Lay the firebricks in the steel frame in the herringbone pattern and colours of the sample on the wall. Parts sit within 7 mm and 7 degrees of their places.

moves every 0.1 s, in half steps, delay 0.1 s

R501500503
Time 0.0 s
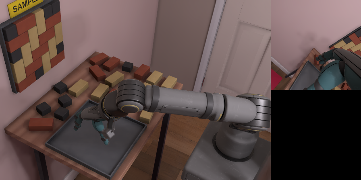C541 R481666390500600500413500550081t513490603i518589604m503590605e582634386

R501502503
R499512502e500512500
R499524502e498526499
R499540502e500542500
R501554503e501552498
R500566504e501558498
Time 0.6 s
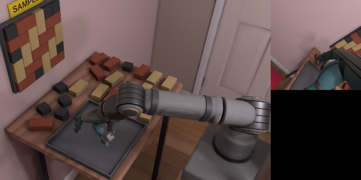C541 R481670390500600500413500550081t513490603i518589604m503590605e582639386

R500568504e501560498
R499564502e501560498
R499556502e500558500
R499554502e500558500
R501554503e500558500
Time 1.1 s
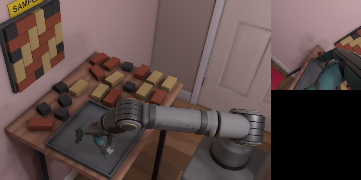C541 R481683390500600500413500550081t513490603i518589604m503590605e583650386

R501556503e500558500
R501556503e500558500
R499556502e500558500
R499556502e500558500
R499556502e500558500
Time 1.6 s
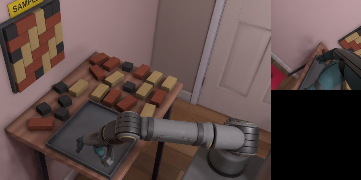C541 R481694390500600500413500550081t513490603i518589604m503590605e583661386

R501556503e500558500
R501556503e500558500
R501552503e499558502
R499544502e497558503
R499532502e497544503
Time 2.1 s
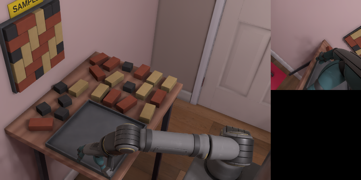C541 R481705390500600500413500550081t513490603i518589604m503590605e583673386

hold
hold
hold
hold
hold
Re500490509
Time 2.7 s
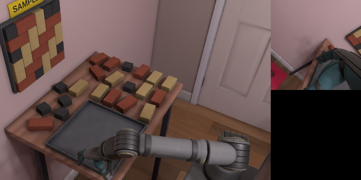C541 R481708390500600500413500550081t513490603i518589604m503590605e582676386

Re501484518
R506500516t500505501i500495501m500494500
R517502536t500511501i500489501m500489500
R533504564500498500500i500488501m500488500
R549508593t500512500i500488500m500488500e558450538
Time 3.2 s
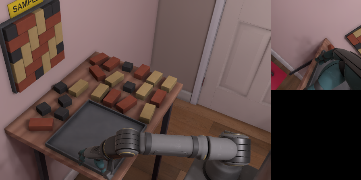C541 R483708392500600500413500550072t513497605i518581606m503582605e585672390

R560512613500498500500t500503500i500499500m500499500e568442554
R566516625500496500500t500515500i500492500m500495500e569442567
R568518630t500504500i500497500m500496500
R570520631501496498500t500504500
R570520631t500505500i500497500
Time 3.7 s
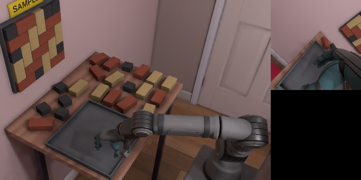C541 R494710414499600500412499548050t513510605i518571606m503573605e599661401

R572520631501496498500t501517498i500490499m500495499
R572518631t500503500i500498500m500498500
R571516633t500494500i500502500
R571516633500498500500m500501500
R569516632500498500500m500501500
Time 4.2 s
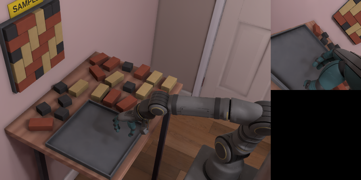C541 R508714439499600500411499546044t513513605i518568606m504570605e608658408

R569514632e517494521
R570516631500498500500t500499500e509494524
R572514631500496500500e503492528
R572516631
R572516631501496498500
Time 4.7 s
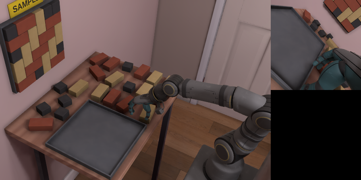C541 R520717462499600500410499545049t513508605i518570606m504570605e611657412

R569516632
R570516631501498498500
R570516631503498499500
R565514622
R555514604503498499500
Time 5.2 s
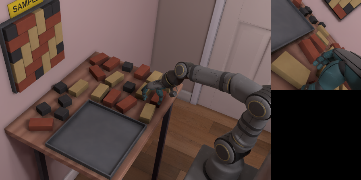C541 R534720488499600499410500543049t513508605i518570606m504570605e608655421

R541510577500498500500
R524506545500498500500
hold
hold
hold
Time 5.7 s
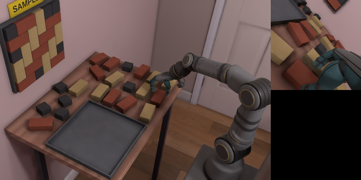C541 R542722502499600500409500541049t513508605i518570606m504570605e605655429

hold
R498510499
R499522497
R499532497
R498534499501498498500
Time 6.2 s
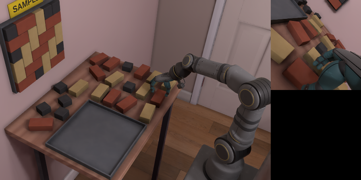C541 R542724502499600500409500541049t513508605i518570606m504570605e605655429

R498526499
hold
R500506500500500500500
hold
hold
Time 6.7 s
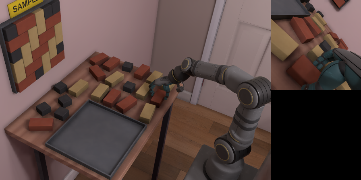C541 R542727501500600500409500541049t513508605i518570606m504570605e604655430

hold
R499502502t500503500i500498500m500497500
R497504501t500505500i500495500m500495500
hold
Rt500505500i500495500m500495500
Rt500500499i500500499m499500500
Rt501508499i500494499m500498499
Rt501518497i500489498m500495499
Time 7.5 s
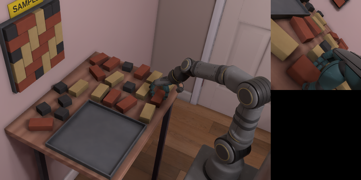C541 R541728502500600500409500541041t513513604i518566605m503566605e604655430

R500496500t502525495i500484497m501492498
R500476500
R500450500t502524494i499483497m500490498
R494422493
R487408479t502524494
R469422445500502500500
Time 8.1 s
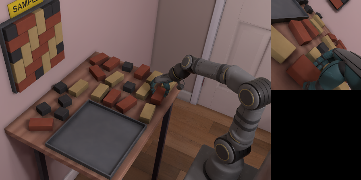C541 R541721501500600500409500541038t513514605i518565605m503565605e606655427

R453444412500504500500
R439470384500506500500
R432486370e520512439
R428494364500504500500
R426498363500504500500
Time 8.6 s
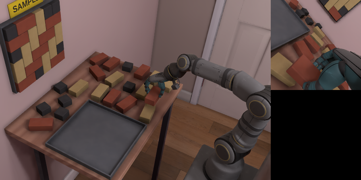C541 R531712482500600500410500543038t513514605i517564605m503565605e610656416

R428504364500506500500
R428508369499506502500
R439520389
R453530412497504501500
R471526446
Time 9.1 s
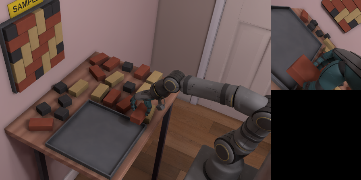C541 R518714457500600501411500546038t513514605i517564605m503565605e611658410

hold
hold
R498500499
hold
hold
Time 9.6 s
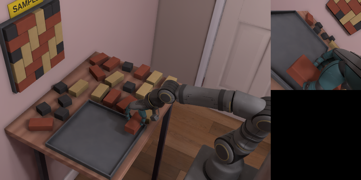C541 R515717452500600500412500547038t513514605i517564605m503565605e610658410

hold
Rt501525494m501491498
hold
R498498504
hold
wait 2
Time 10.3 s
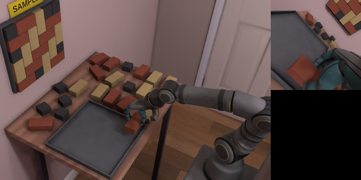C541 R515716452500600500412500547038t512514605i517564605m504565605e610658410

hold
R502508501500498504500
R504518500501496507500
R506530501503498508500
R504538502502498505500
R504542502
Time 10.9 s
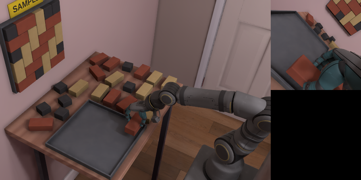C541 R515720452497600501411497546038t512514605i517564605m504565605e611658410

R506540502
R507530503
R509520504
R507512503
hold
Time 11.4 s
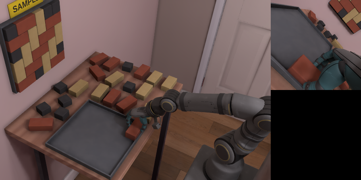C541 R516726452496600501411496546038t513514605i517565605m504565605e611658411

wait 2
Rt501518496i500487497m500493498
R501500503t500506499i500495499m500497499
Rt500499500i500501500m500501500
Rt500498500m500501500
Rt500498500i500501500m500502500
Rt500498500i500502500m500502500
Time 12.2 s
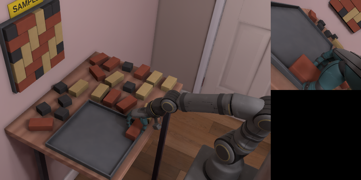C541 R517727452496600501411496546042t513512605i518567606m504567605e611658411

Rt500494500i500505500m500505500
R500496500t500496500m500504500
R499478502i500502500m500501500
R499456508i500499500
R497440532
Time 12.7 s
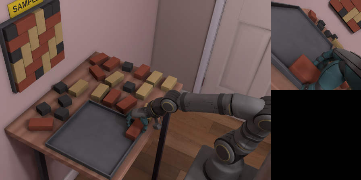C541 R517725452496600501411496546051t513508605i518572606m504571605e612658410

R494436559
R489452591499500497500
R487472616
R484488633t500501500
R485496640501498498500
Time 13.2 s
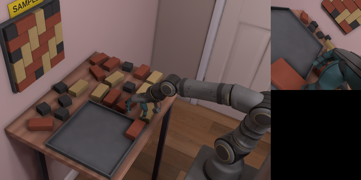C541 R515716466497600500411497545050t513508605i518570606m504570605e606656419

R484500641501498498500
R484502641
R484502641501500498500
R484502641501500498500
R484508641
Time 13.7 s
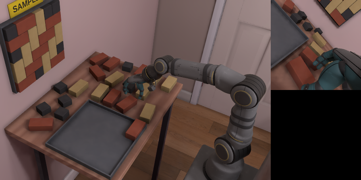C541 R512715491498600500410498545049t513508605i518570606m504570605e598655434

R485516635501498498500
R488530613
R493538582
R496532549e490518544
hold
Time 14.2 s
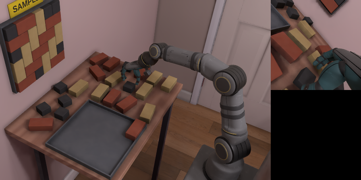C541 R510720516500600500410500544049t513508605i518570606m504570605e589661453

R498508510
hold
hold
hold
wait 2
R501498498
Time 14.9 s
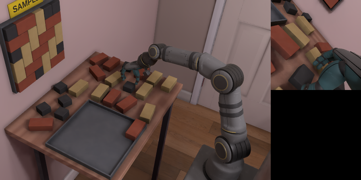C541 R509721518499600501410499544049t513508605i518570606m504570605e590662455

hold
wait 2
R498512499498502499500
R496524500
R496534500
R497536501
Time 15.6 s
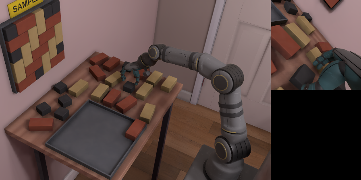C541 R509723517500600500410500544049t513508605i518570606m504570605e589662455

R500528500
R500516500
hold
hold
hold
